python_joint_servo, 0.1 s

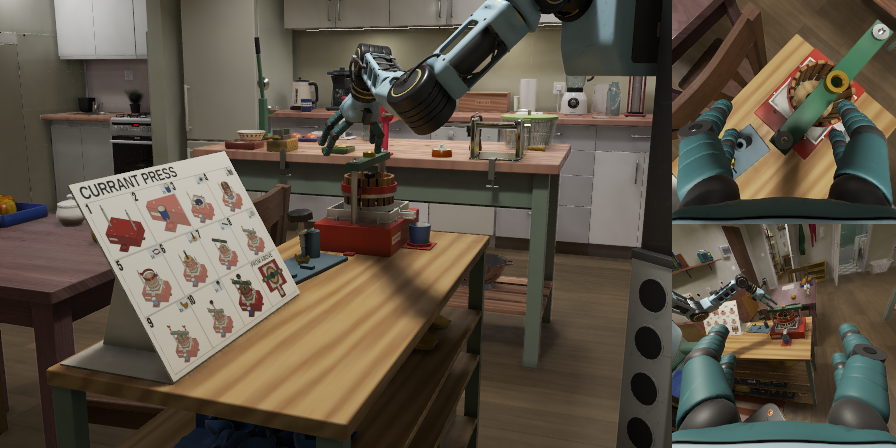R joints -34 20 61 140 -56 87 -130, 306 -288 455, 51 84 -20, 81 -54 -22, 112, tips 19 -66 131, 19 66 131, -19 66 131, -19 -66 131. L joints 9 43 -4 107 40 -75 101, 553 343 248, 54 -3 -84, -7 -100 0, 109, tips 19 63 131, 19 -62 131, -19 -62 131, -19 62 131. Torso joints 865. Base. Camera -928 1065 424, 89 -41 -21, -42 -91 0
right.servo_j([-0.588, 0.345, 1.066, 2.446, -0.984, 1.524, -2.271])
right.gripper.move(0.112)
right.move_thumb(0.019, -0.066, 0.131)
right.move_index(0.019, 0.066, 0.131)
right.move_middle(-0.019, 0.066, 0.131)
right.move_ring(-0.019, -0.066, 0.131)
left.servo_j([0.154, 0.751, -0.078, 1.859, 0.694, -1.308, 1.768])
left.gripper.move(0.109)
left.move_thumb(0.019, 0.063, 0.131)
left.move_index(0.019, -0.062, 0.131)
left.move_middle(-0.019, -0.062, 0.131)
left.move_ring(-0.019, 0.062, 0.131)
torso.move(0.865)
base.move(0.000, 0.000, 0.000)

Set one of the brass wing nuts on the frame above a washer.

left.gripper.move(0.112)
left.move_thumb(0.019, 0.066, 0.131)
left.move_index(0.019, -0.066, 0.131)
left.move_middle(-0.019, -0.066, 0.131)
left.move_ring(-0.019, 0.066, 0.131)
